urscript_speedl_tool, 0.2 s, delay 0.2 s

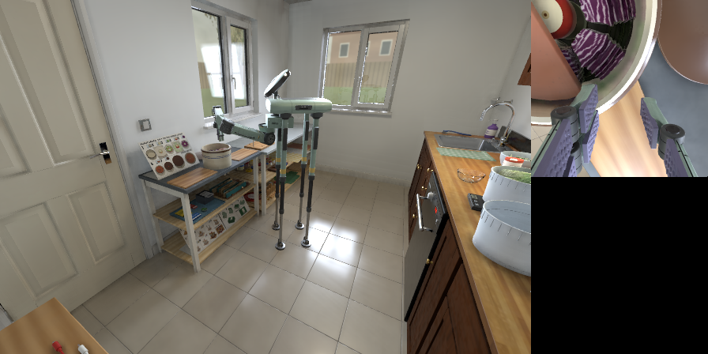R -407 488 1935, 0 100 0, -60 0 80, 40. Base. Camera 1467, 0 41 91, 100 1 0

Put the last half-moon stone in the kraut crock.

speedl(in_tool([-0.083, 0.252, 0.057, -0.01, 0.14, 0.87]), a=5)
rq_move(170)
set_base([0.000, 0.000, 0.00])
